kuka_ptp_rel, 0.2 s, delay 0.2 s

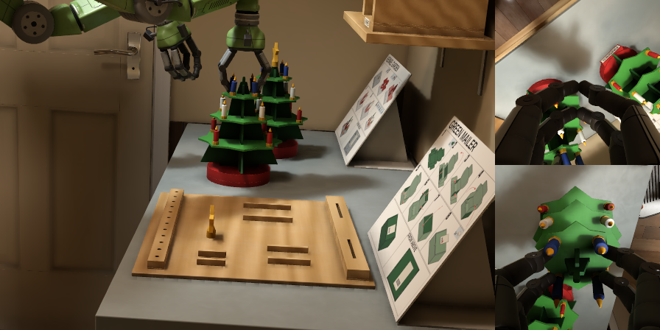R joints -22 49 9 47 133 131 -9, 631 30 236, 0 1 -100, -96 28 0, 54, tips 18 -35 146, 18 35 146, -18 35 146, -18 -36 146. L joints 0 -27 69 74 144 111 -3, 542 200 236, 42 0 -91, 76 55 35, 0, tips 18 7 146, 18 -6 146, -18 -6 146, -18 7 146. Torso joints 831. Base. Camera -78 -1837 578, 35 90 -26, 93 -35 6

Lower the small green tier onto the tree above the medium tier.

R: PTP_REL {A1 -0.01, A2 -0.06, A3 0.05, A4 0.05, A5 -0.04, A6 0.06, A7 -0.03}
R: GRIP(79.2)
R: SET_thumb({thumb_x 1.0, thumb_y -5.7, thumb_z 0.0})
R: SET_index({index_x 0.0, index_y 6.1, index_z 0.0})
R: SET_middle({middle_x 0.0, middle_y 7.1, middle_z 0.0})
R: SET_ring({ring_x 0.0, ring_y -5.6, ring_z 0.0})
